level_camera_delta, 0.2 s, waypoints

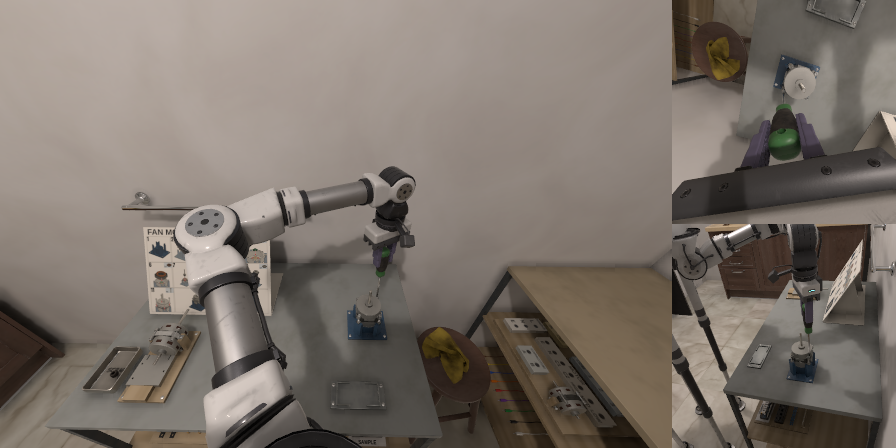R 129 437 442, 0 100 0, -88 0 -48, 32. Base. Camera 707, 0 58 81, 100 0 0

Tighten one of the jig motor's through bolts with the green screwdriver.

R500504500500561501490
